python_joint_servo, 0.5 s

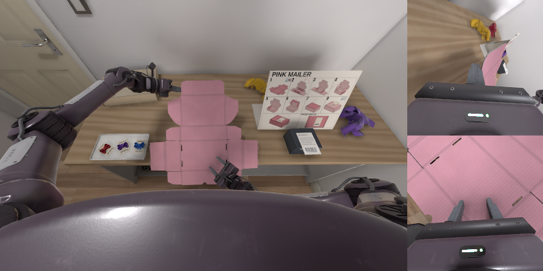R joints 25 48 -106 106 46 -21 10, 353 -58 860, 72 47 -51, 68 -59 43, 52. L joints 63 37 -70 59 -43 32 92, 670 107 1052, 30 -84 -46, -47 -54 70, 0. Torso joints 858. Base. Head 0 60. Camera 119 0 1553, 50 0 -87, 0 -100 0
right.servo_j([0.432, 0.831, -1.855, 1.850, 0.807, -0.367, 0.180])
right.gripper.move(0.052)
left.servo_j([1.104, 0.648, -1.226, 1.033, -0.749, 0.553, 1.612])
left.gripper.move(0.000)
torso.move(0.858)
base.move(0.000, 0.000, 0.000)
head.move(0.001, 1.047)

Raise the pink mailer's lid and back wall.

right.servo_j([0.573, 0.930, -1.735, 1.974, 0.255, -0.551, 0.585])
left.servo_j([1.092, 0.744, -1.204, 1.212, -0.762, 0.507, 1.711])
